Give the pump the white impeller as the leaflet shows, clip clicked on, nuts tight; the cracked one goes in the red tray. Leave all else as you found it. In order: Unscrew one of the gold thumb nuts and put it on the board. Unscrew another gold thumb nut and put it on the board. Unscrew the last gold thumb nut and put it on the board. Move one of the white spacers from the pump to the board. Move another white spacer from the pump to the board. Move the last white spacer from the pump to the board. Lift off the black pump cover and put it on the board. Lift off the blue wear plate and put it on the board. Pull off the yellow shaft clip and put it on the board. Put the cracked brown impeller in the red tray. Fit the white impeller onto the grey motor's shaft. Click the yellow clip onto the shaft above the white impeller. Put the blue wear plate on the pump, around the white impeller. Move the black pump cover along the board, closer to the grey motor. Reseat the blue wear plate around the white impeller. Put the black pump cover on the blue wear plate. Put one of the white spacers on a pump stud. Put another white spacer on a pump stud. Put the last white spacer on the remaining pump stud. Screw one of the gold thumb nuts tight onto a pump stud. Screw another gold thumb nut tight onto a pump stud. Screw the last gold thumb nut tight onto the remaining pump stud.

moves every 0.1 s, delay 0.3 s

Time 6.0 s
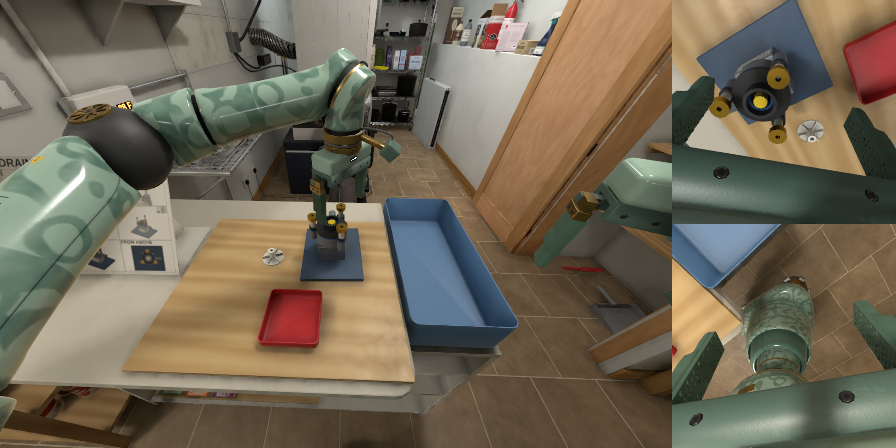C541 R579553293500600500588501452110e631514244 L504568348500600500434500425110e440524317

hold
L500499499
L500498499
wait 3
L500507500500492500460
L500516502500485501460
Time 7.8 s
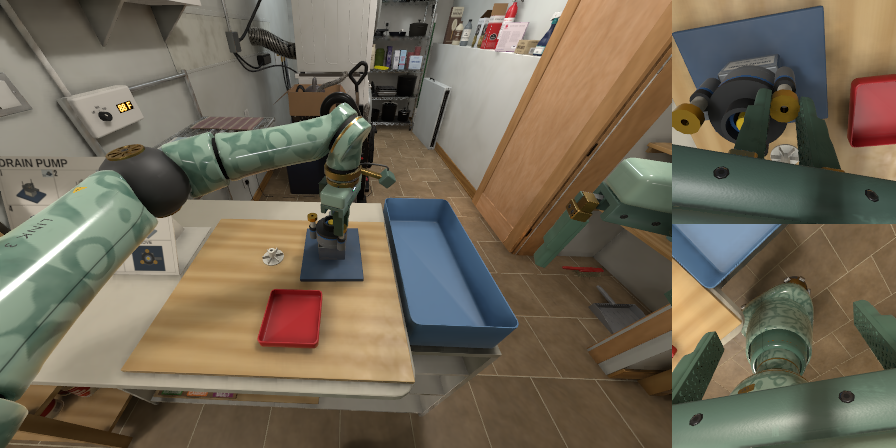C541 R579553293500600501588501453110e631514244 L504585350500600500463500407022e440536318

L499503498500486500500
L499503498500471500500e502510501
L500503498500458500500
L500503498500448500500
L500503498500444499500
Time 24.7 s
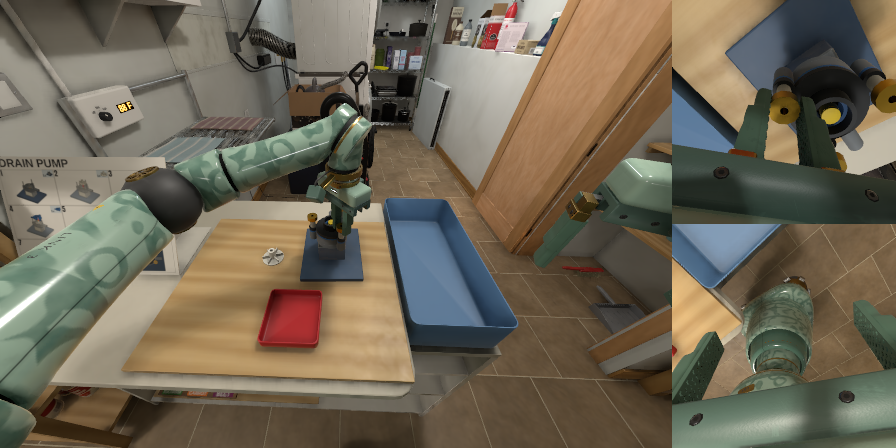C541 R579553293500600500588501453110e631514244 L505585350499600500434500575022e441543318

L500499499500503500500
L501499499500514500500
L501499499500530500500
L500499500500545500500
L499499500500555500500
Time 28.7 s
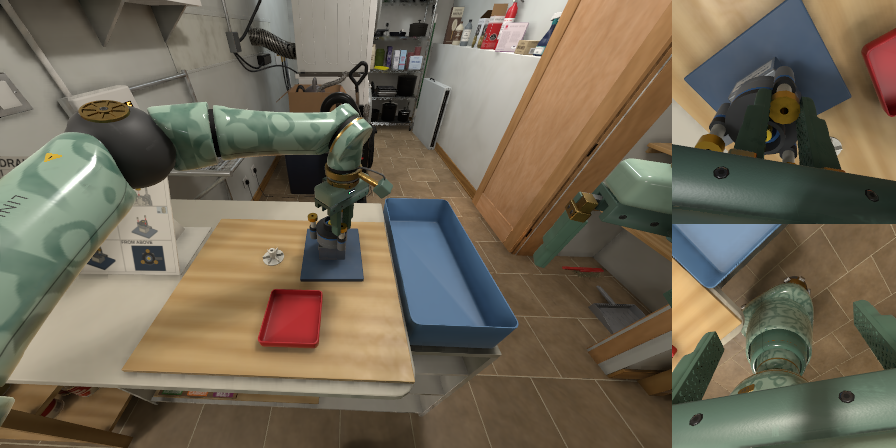C541 R579553293500600500588501453110e631514244 L505585350499600500445499416022e441524317

L501499500501439499500
L501499500501439499500
L501499500501439499500
L501499500502439499500
L500499501502439499500
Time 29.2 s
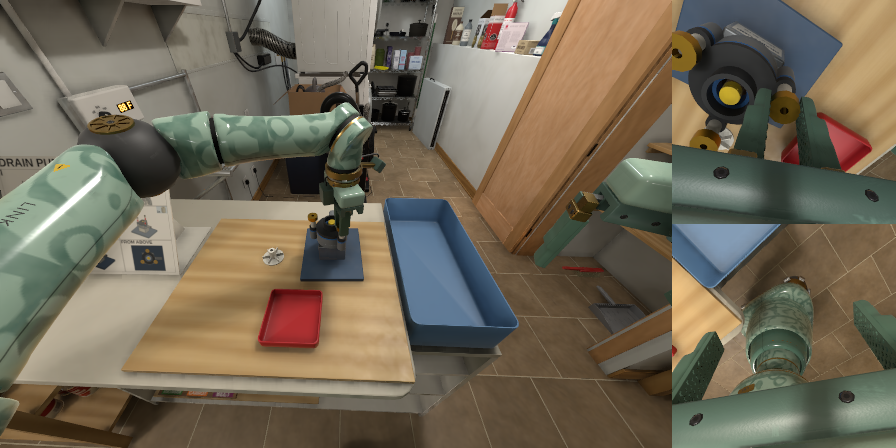C541 R579553293500600500588501452110e631514244 L505585349499600499542499409022e441527317

L500500501501439499500
L500500501501439499500
L500500501501439499500
L500500501501439499500
L500500501501439499500
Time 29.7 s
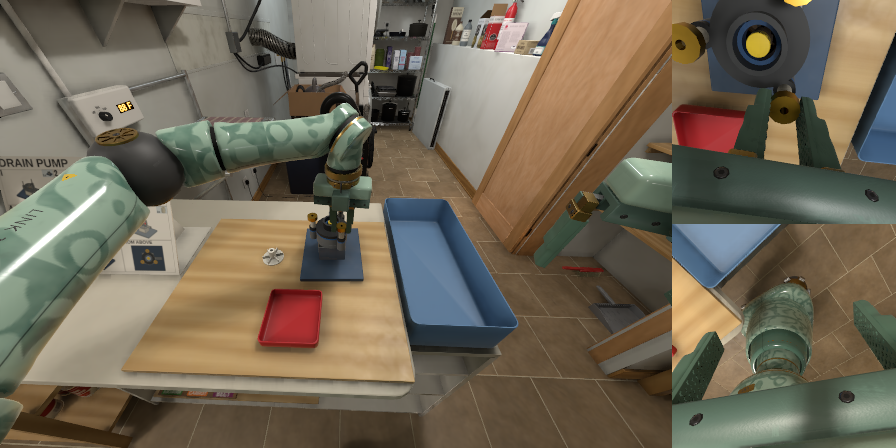C541 R579553293500600501588501453110e631514244 L505585349499600499600501498022e440531318

L500500500501439499500
L500500500501439499500
L499500500501439499500
L499500500501439499500e500514500
L499500500501440499500
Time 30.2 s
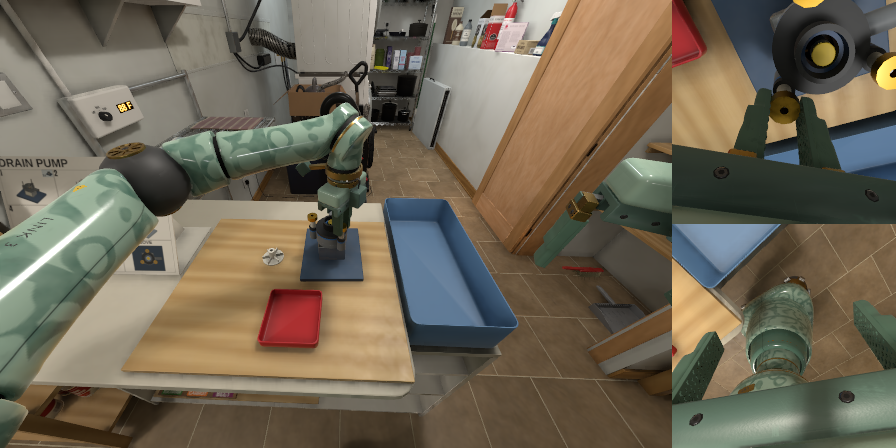C541 R579553293500600500588501453110e631514244 L505585349499600500535501594022e440536318

L499500499500448499500
L499500499500458500500
L499500499500475500500
hold
L499500499500499500500
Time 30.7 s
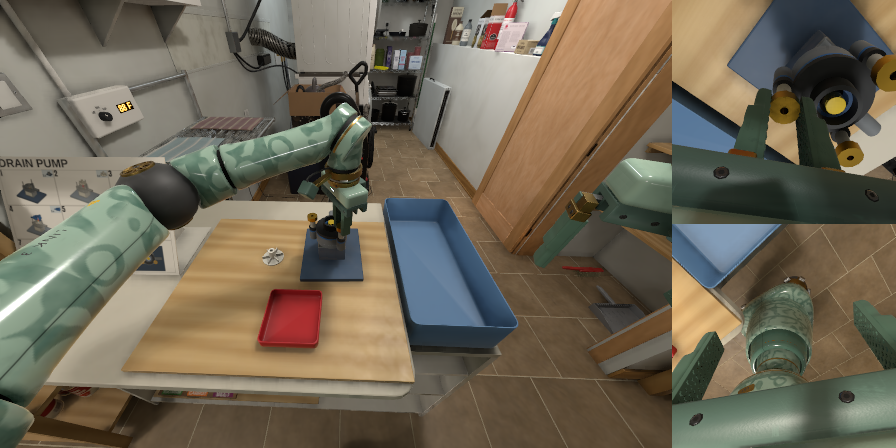C541 R579553293500600500588501453110e631514244 L505585350500600500441500581022e441542318

hold
L499500499500500500510
L499500499500501500509
L500499499500503500500
L501499499500514500500
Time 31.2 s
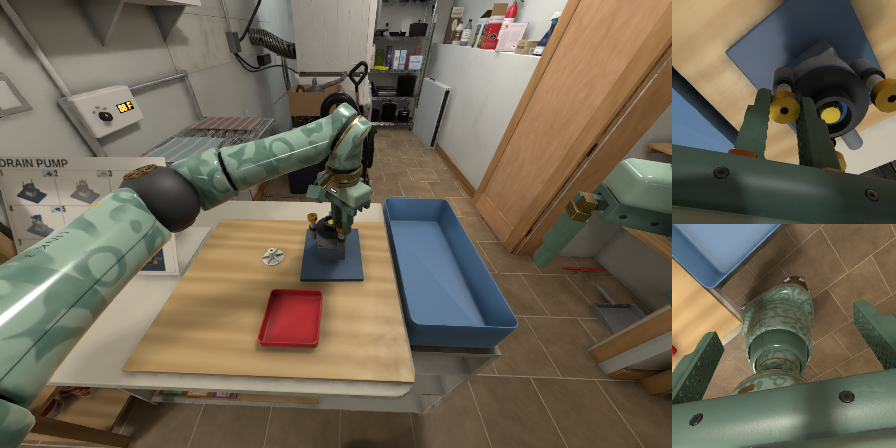C541 R579553293500600500588501453110e631514244 L505585350500600500434500575032e441543318

L501499500500529500500
L500499500500545500500
L499500500500555501500
L499499499500560501500
L500499499500561501500
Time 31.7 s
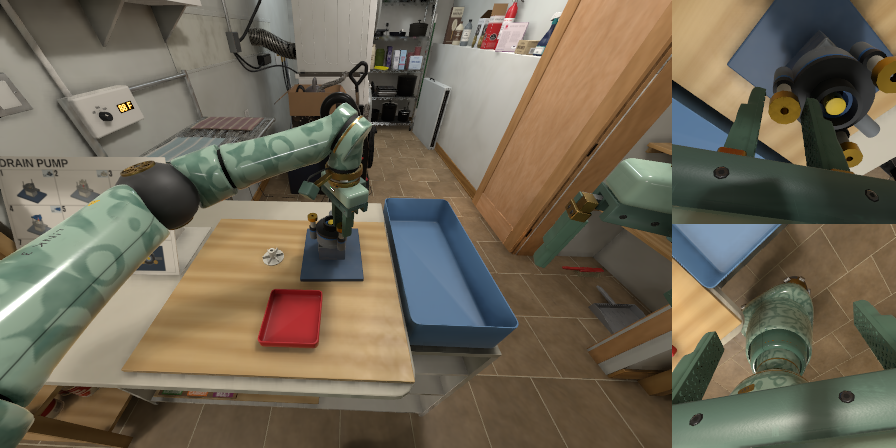C541 R579553293500600500588501453110e631514244 L505585350500600500459500591031e441541318

L500499500499561500500
L500499500499561500500e500493500
L500499500500561500500
L500499500500561501500
L499499499500561501500
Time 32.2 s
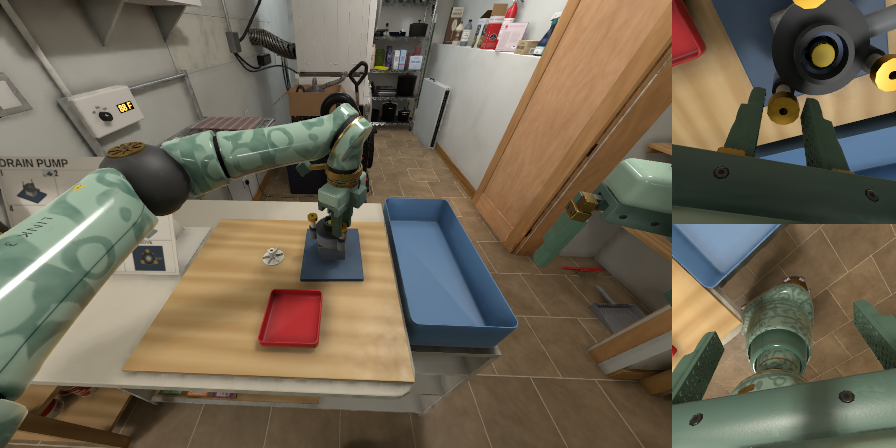C541 R579553293500600500588501453110e631514244 L505585350500600499571501570031e440534318

L500499499500561500500
L500499500500561500500
L500500500500561501500
L500500499499561501500
L499499499499560501500
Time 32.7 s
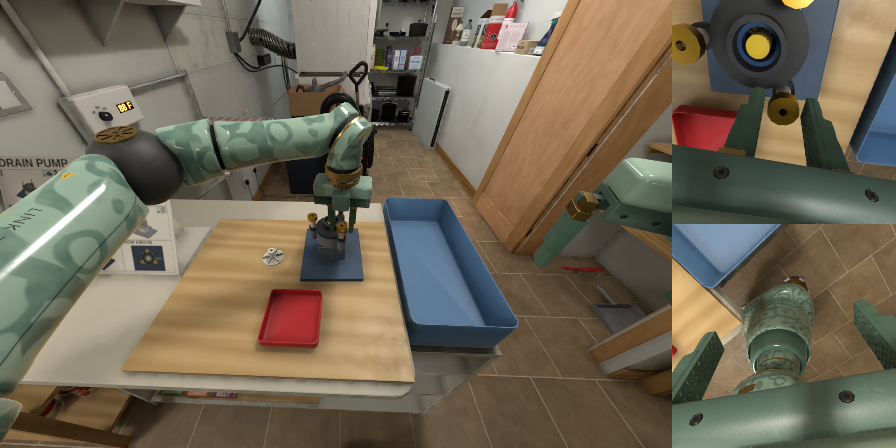C541 R579553293500600500588501453110e631514244 L505585350500600500597500477031e440530318

L499499500500560500500
L500499500500561500500
L500499500499561500500
L500499499499561501500
L500500499500561501500e502498500
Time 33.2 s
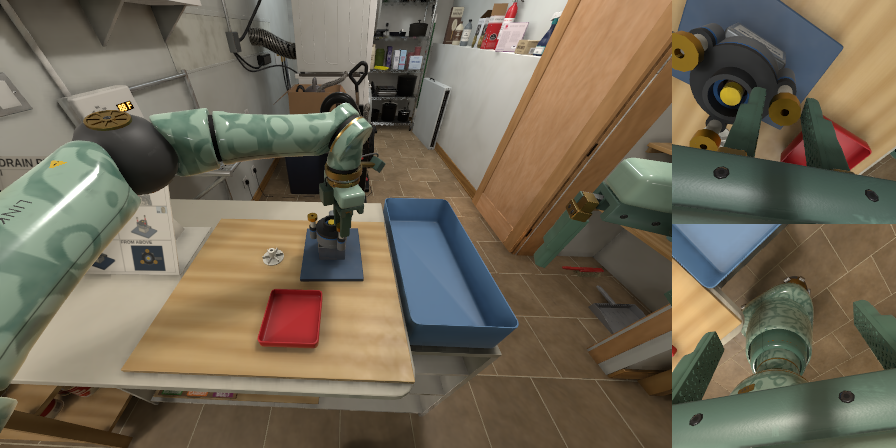C541 R579553293500600500588501453110e631514244 L505585350500600500511500401031e441525317

L500499499500561500500
L499499500500561500500
L499499500500560501500
L500500499500552501500
L501499500500542501487
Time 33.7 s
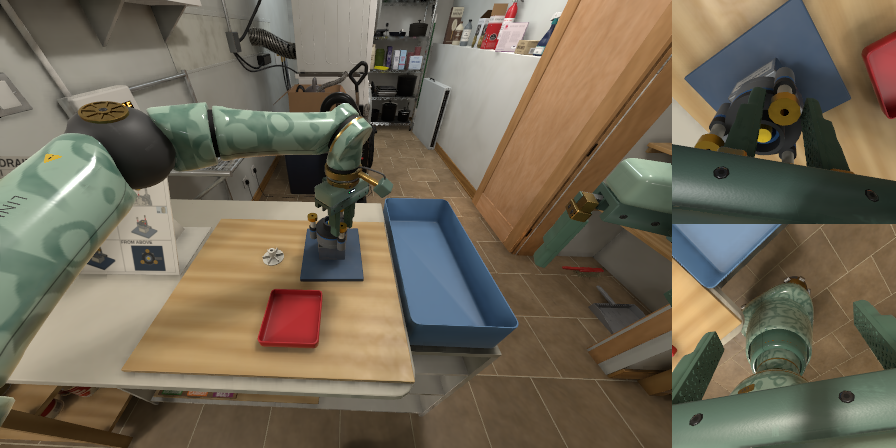C541 R579553293500600500588501453110e631514244 L505585350500600500415500448031e441523317

L500499500499525501500
hold
L500500499500501500500
L500499499500498500500
L500500499500486500495
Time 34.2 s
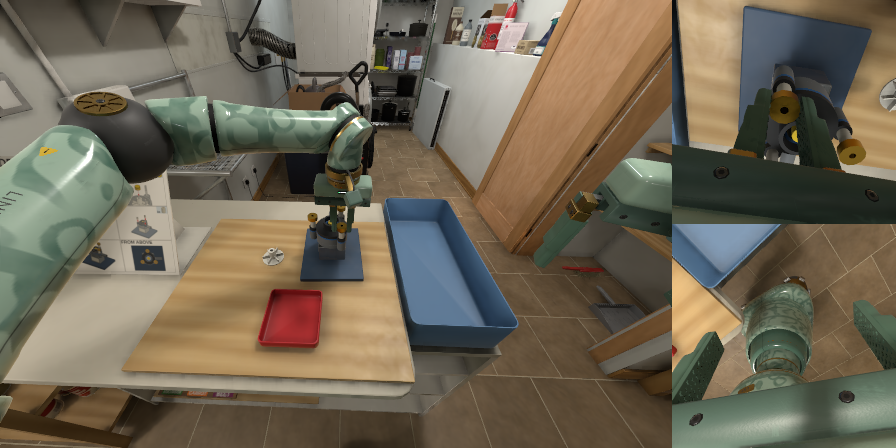C541 R579553293500600500588501453110e631514244 L505585350499600500400499507022e442521316

L500500499500470499500
L500499499500455499500
L500499499501445499500
L500499499501441499500
L500499499501440499500
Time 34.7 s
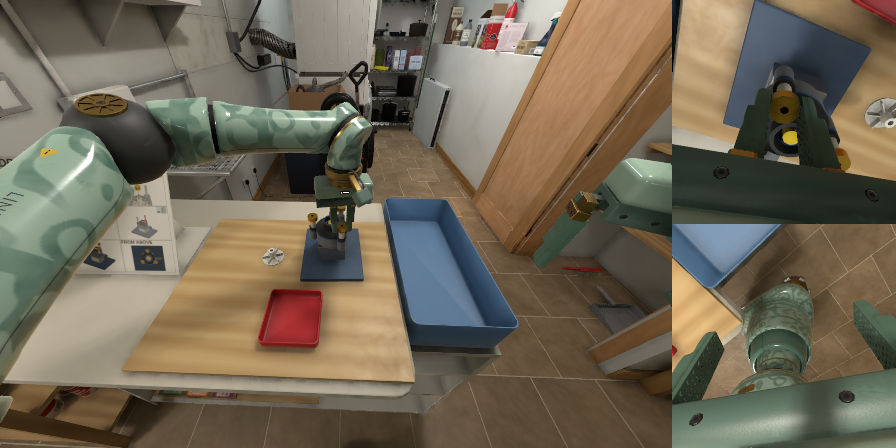C541 R579553293500600500588501453110e631514244 L505585350499600499405499468022e442522316

L501499500501439499500
L501500500501439499500e499509502
L501500500501439499500
L501500500501439499500
L501500500502439499500
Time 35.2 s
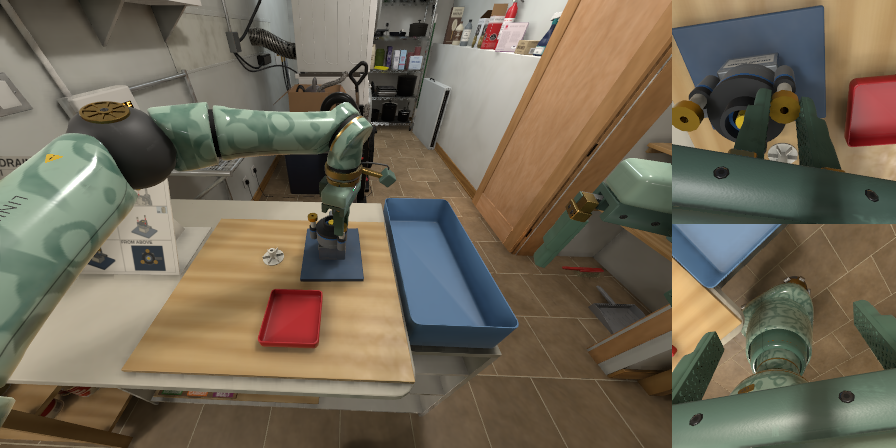C541 R579553293500600501588501453110e631514244 L505585350499600499475499403022e441524317

L501500501502439499500
L501500501501439499500
L501500501501439499500
L501500501501439499500
L500500501501439499500
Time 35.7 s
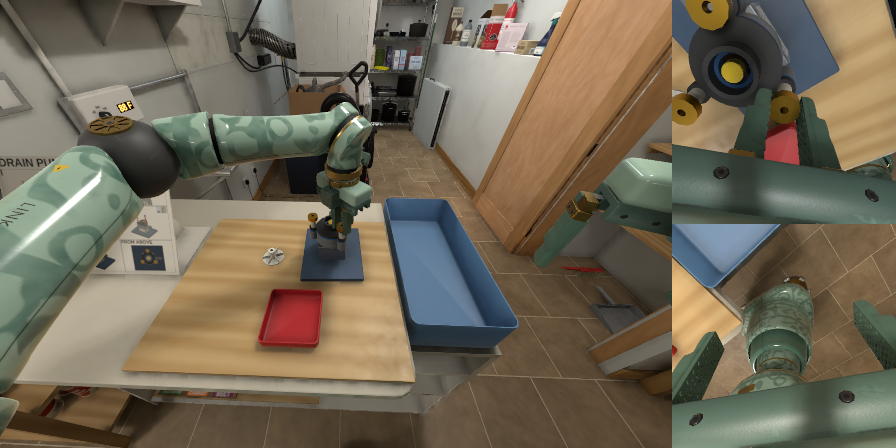C541 R579553293500600501588501453110e631514244 L505585349499600499583500445022e441528318

L500500501501439499500e498512501
L500500501501439500500
L500500501501439499500
L500500501501439499500
L500500501501439500500
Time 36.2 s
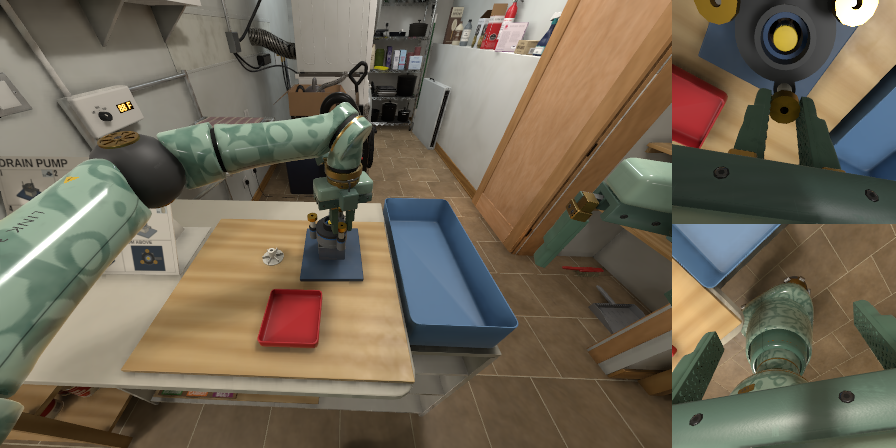C541 R579553293500600501588501453110e631514244 L505585349500600499591501541022e440532318

L499500501501439500500
L499500500501439499500
L499500500501440499500
L499500500500447500500e502513500
L500500499500458500500
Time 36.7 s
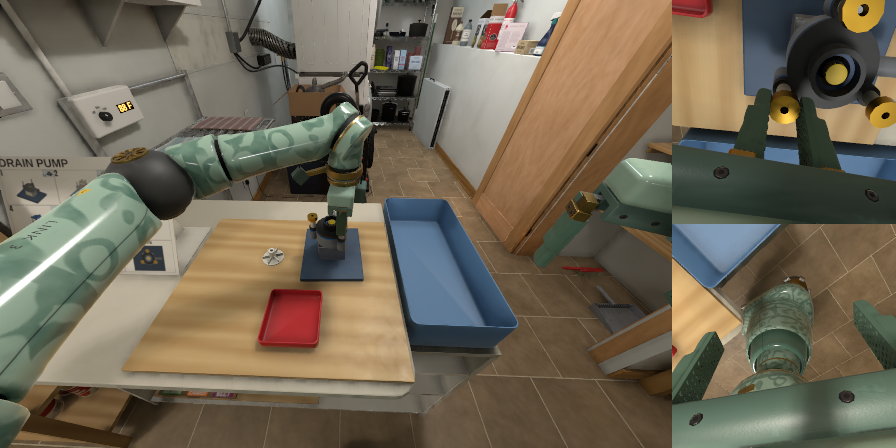C541 R579553293500600500588501453110e631514244 L505585350500600500502500600022e441537318

L500500499500475500500
hold
hold
hold
hold
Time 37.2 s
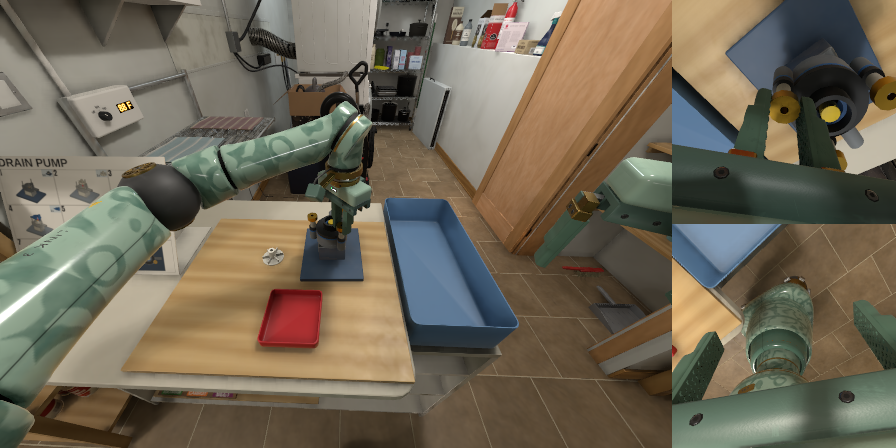C541 R579553293500600500588501452110e631514244 L505585350500600500434500575022e441542318

hold
L499498499
L499495499
L500493499
L500494500
L500497500
hold
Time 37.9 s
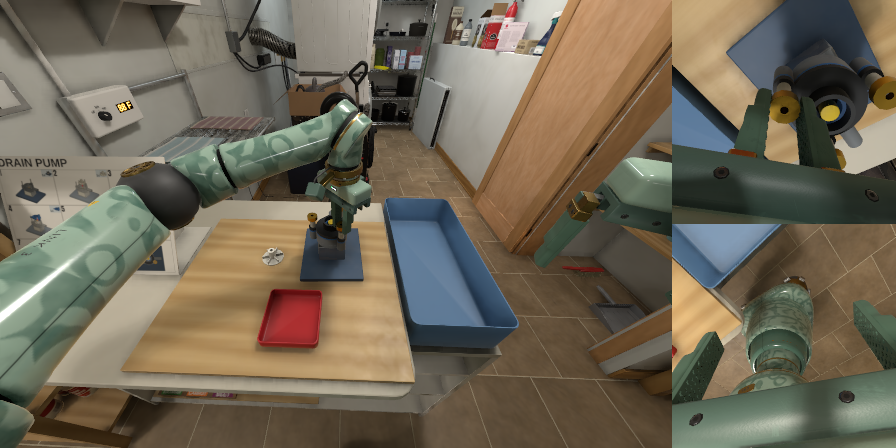C541 R579553293500600500588501453110e631514244 L505583349500600500435500576022e441541318

hold
L499497499
L499490499
L500483498500504500500
L501482488500517500500
L501485476500531500500
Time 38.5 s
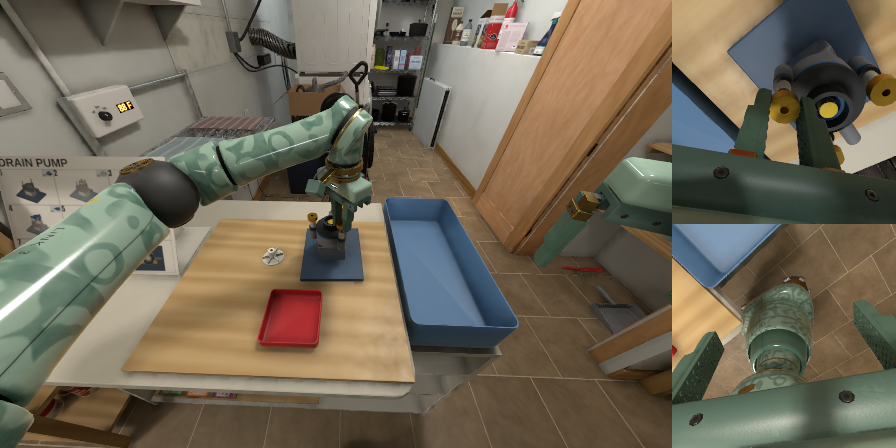C541 R579553293500600500588501453110e631514244 L505582350500600500435500576022e441540318

L501491466500541500500
L501497461499547500500
L501500459499549501500
L501502459499550501500
L501511462499550501500
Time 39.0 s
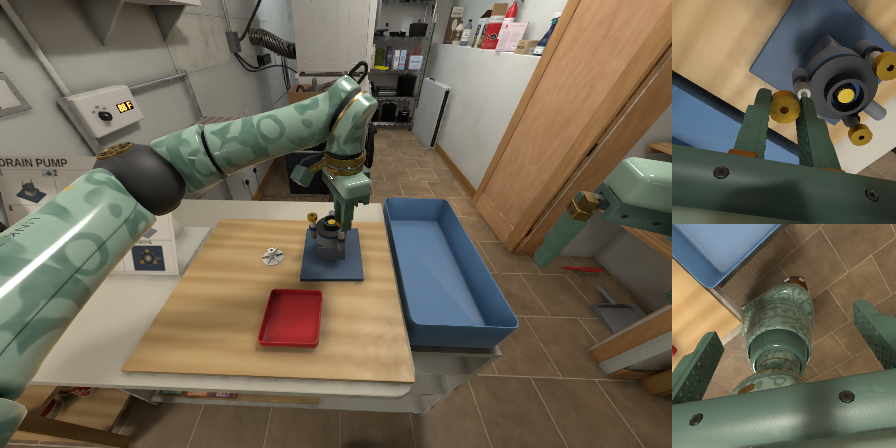C541 R579553293500600500588501453110e631514244 L505575341500600501469499595022e438535318

L501522467499549500500
L500539477499546500500
L500551486499542500500
L500556493500535500500
L500554497500529500500
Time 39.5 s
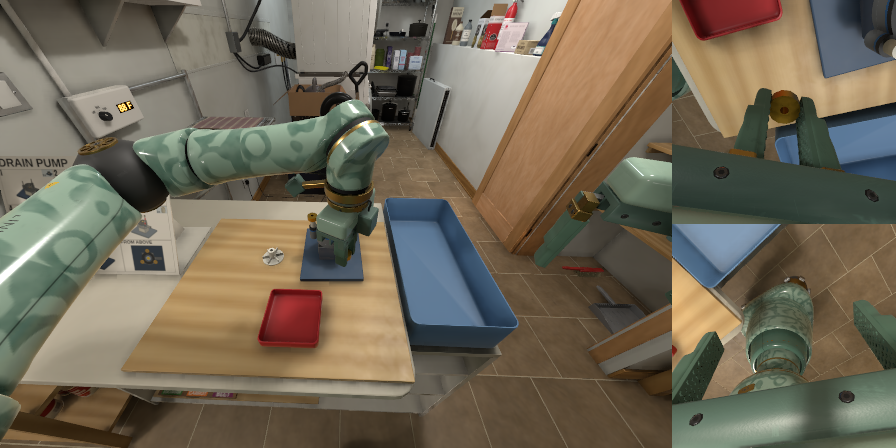C541 R579553293500600500588501453110e631514244 L505580321499600500556500583022e434534318

L499545499500520500500
L499534499501512499500
L499525499501506499500
L500520500500502500500
L500514500
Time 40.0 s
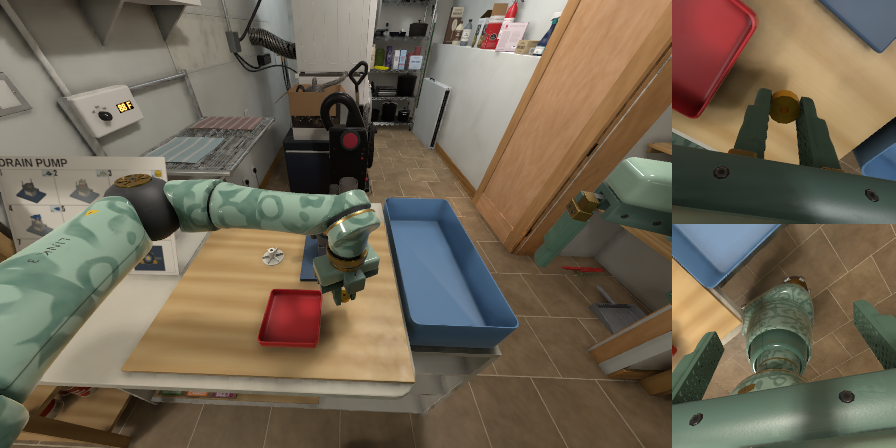C541 R579553293500600500588501453110e631514244 L505609318499600500594501535022e434549317

L500509499
L500504500
hold
hold
hold
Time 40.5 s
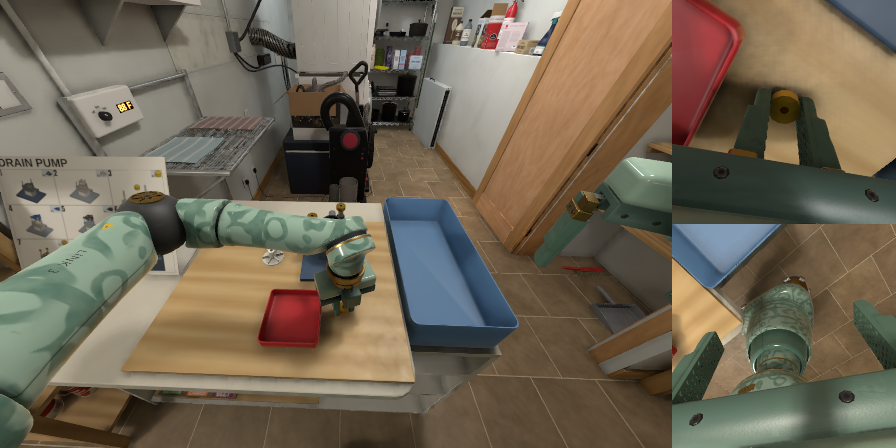C541 R579553293500600501588501453110e631514244 L505617318499600500595501532022e434552317

L500500500
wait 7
L500500500500500500512
hold
hold
L500499499
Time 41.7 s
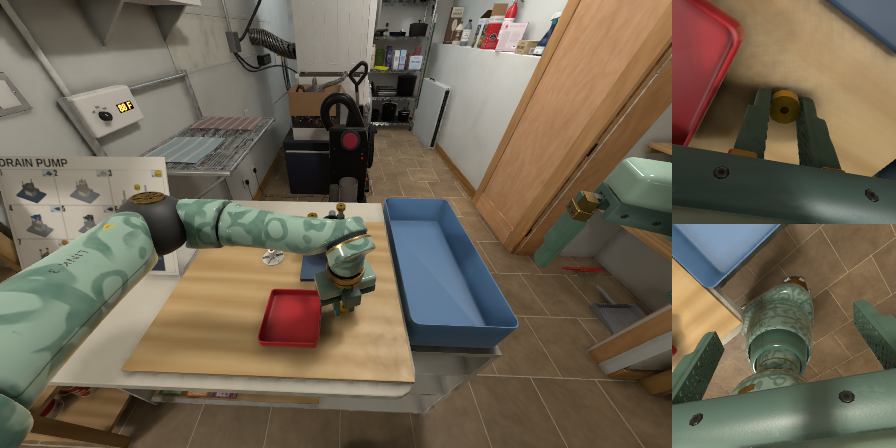C541 R579553293500600501588501453110e631514244 L505617318499600500595501532022e434552317

L500497499
L500490500
L500479500500503500500
L500463500500513500500
L500450500500524500500
L500441501500535500500
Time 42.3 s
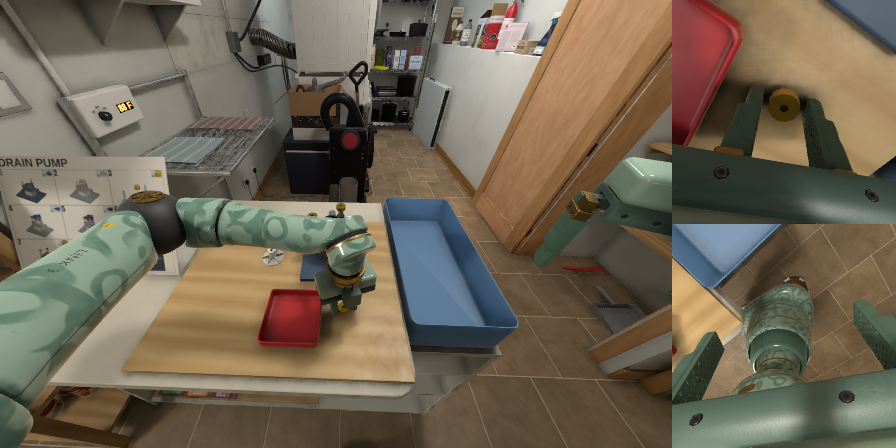C541 R579553293500600500588501453110e631514244 L505614318500600500595501531034e434550317

L500438505500543500500
L499445513500548501500
L499456523500551501500
L499470533500553501500
L498482541500553501500
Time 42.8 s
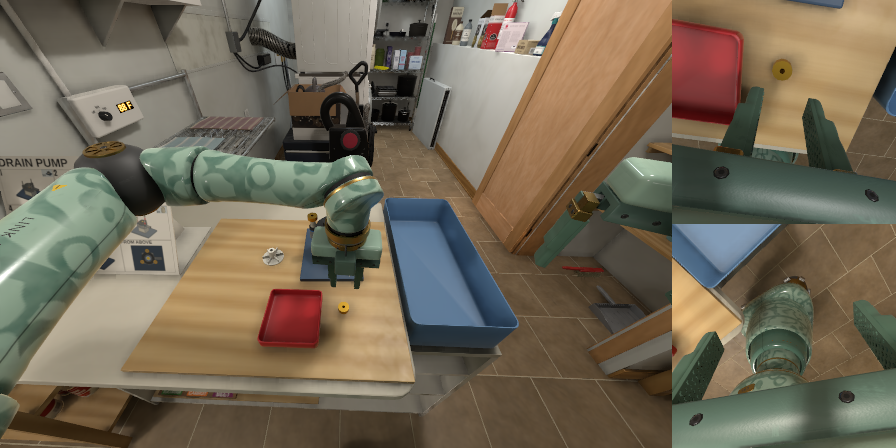C541 R579553293500600500588501453110e631514244 L506586319500600500597500474034e434527317

L498492547500553501500
L498498550500553501500
L498500552501553500500
L497500551501552500500
L497500547501548501500
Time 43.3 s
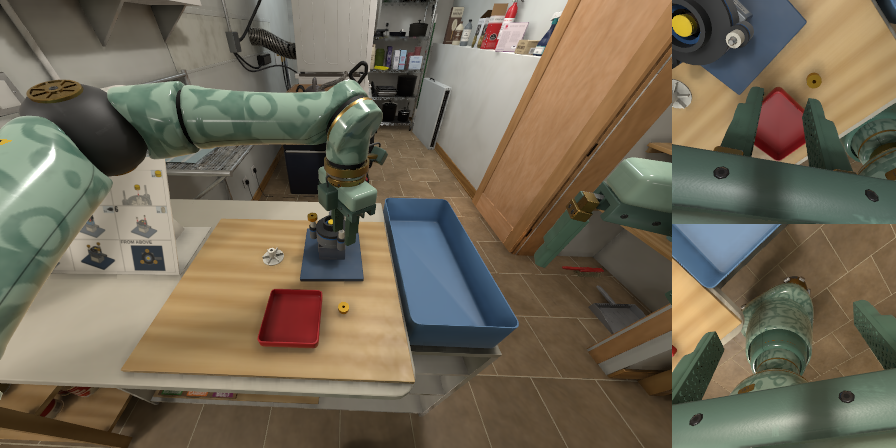C541 R579553293500600501588501453110e631514244 L505575337500600499543500410034e437518315

L498500541501542501500
L499500531501533501500
L499501522501524501500
L499501514501515500500
L500500509500509500500
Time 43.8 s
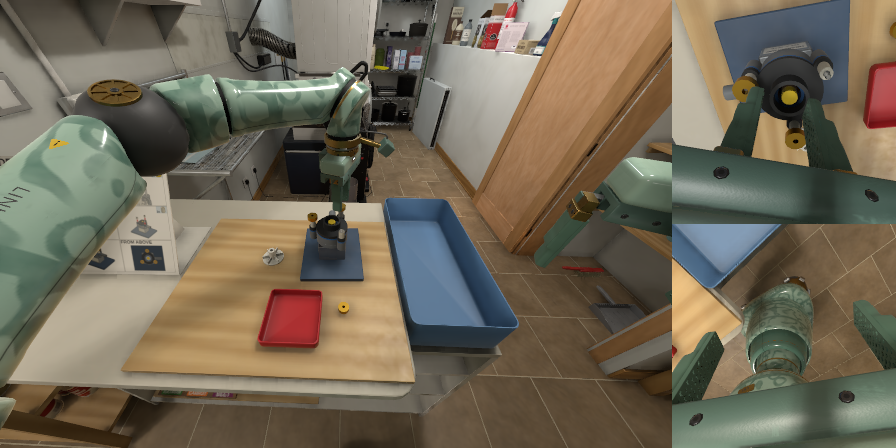C541 R579553293500600501588501453110e631514244 L504575362500600499456499410034e450519315

L500500504
hold
L499500499501500500500
hold
L500499500
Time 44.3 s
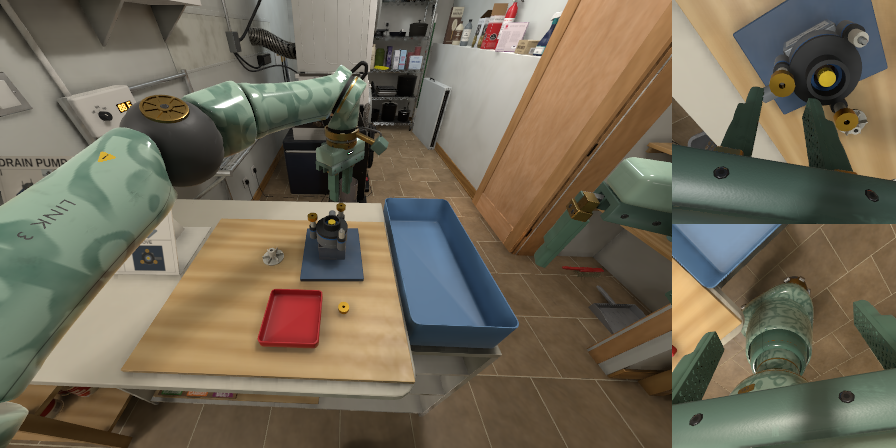C541 R579553293500600500588501453110e631514244 L504575370500600499434499425034e458522315

hold
hold
hold
L500501499500499500500
L500508499500493500500
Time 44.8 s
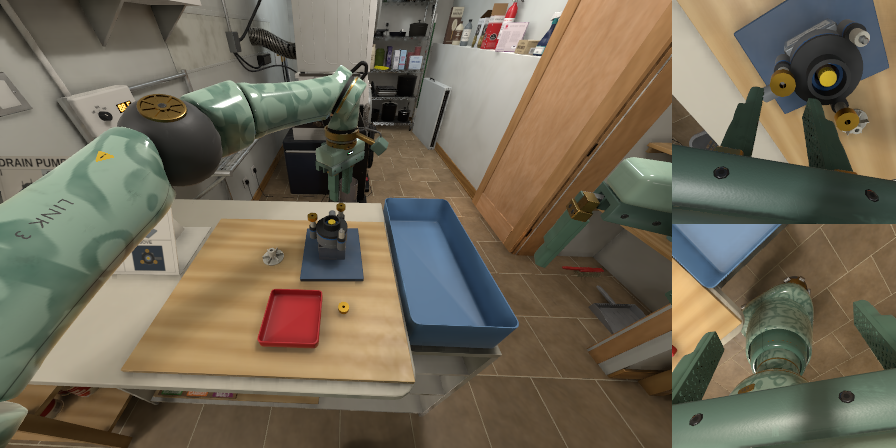C541 R579553293500600500588501453110e631514244 L504575370500600500434500425034e457521315

L500515500500486500500
L500520500500482500500
L501520499500481500500
L501515499501485500500
L500510499501491500479
